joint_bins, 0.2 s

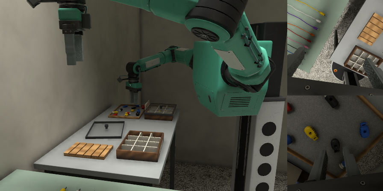R joints 112 84 -122 123 -95 80 8, 426 -436 52, 1 0 -100, 52 -86 1, 29. L joints 124 46 -103 79 111 -106 34, 622 342 374, 0 0 -100, 0 -100 0, 110. Torso joints 554. Camera 508 1000 419, -10 -97 -22, -99 10 -1

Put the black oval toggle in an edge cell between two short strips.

126 128 128 128 127 127 115 67 128 128 128 128 128 128 128 255 128
